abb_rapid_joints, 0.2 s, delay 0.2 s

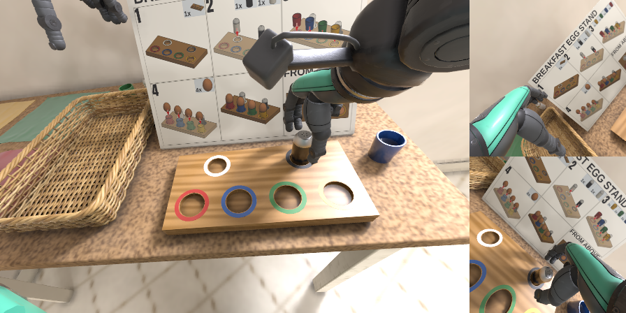R joints 125 36 -85 122 -106 77 -117, 489 18 870, -1 0 -100, 89 46 0, 63, tips 15 8 124, 23 86 126, 7 86 125, -10 40 65, -22 39 59. L joints 147 78 -80 110 93 -98 32, 491 339 1041, 0 0 -100, -100 0 0, 96, tips 15 12 123, 21 -106 124, 4 -106 125, -13 -107 122, -28 -104 102. Torso joints 80. Base. Head 19 28. Camera 246 30 1093, 61 29 -74, 30 -95 -12
T_ROB_R: MoveAbsJ [124.8,35.7,-85.1,122.2,-106.4,76.8,-117.0], vmax, fine, tool0;
T_ROB_R: g_MoveTo 63.1;
T_ROB_R: Set_thumb [15.4,7.9,124.3];
T_ROB_R: Set_index [23.5,86.0,125.6];
T_ROB_R: Set_middle [6.6,85.9,125.2];
T_ROB_R: Set_ring [-9.9,40.2,65.2];
T_ROB_R: Set_little [-21.5,39.1,58.9];
T_ROB_L: MoveAbsJ [147.2,78.5,-80.4,110.4,92.7,-97.9,32.1], vmax, fine, tool0;
T_ROB_L: g_MoveTo 96.0;
T_ROB_L: Set_thumb [15.1,12.0,123.1];
T_ROB_L: Set_index [21.1,-105.7,124.2];
T_ROB_L: Set_middle [4.0,-106.2,125.3];
T_ROB_L: Set_ring [-12.5,-106.9,121.5];
T_ROB_L: Set_little [-28.1,-104.4,102.2];
Set_torso [80.2];
Set_base [0.0,0.0,0.0];
Set_head [19.1,27.6];

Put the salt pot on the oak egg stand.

T_ROB_R: MoveAbsJ [128.3,39.0,-81.5,119.7,-99.5,78.8,-122.9], vmax, fine, tool0;
T_ROB_R: g_MoveTo 68.9;
T_ROB_R: Set_thumb [15.4,4.9,124.2];
T_ROB_R: Set_index [23.5,88.8,125.5];
T_ROB_R: Set_middle [6.6,88.8,125.2];
T_ROB_R: Set_ring [-9.9,40.2,65.8];
T_ROB_R: Set_little [-21.4,39.1,59.5];
T_ROB_L: MoveAbsJ [147.1,78.5,-80.4,110.6,92.6,-97.7,32.2], vmax, fine, tool0;
Set_torso [81.1];
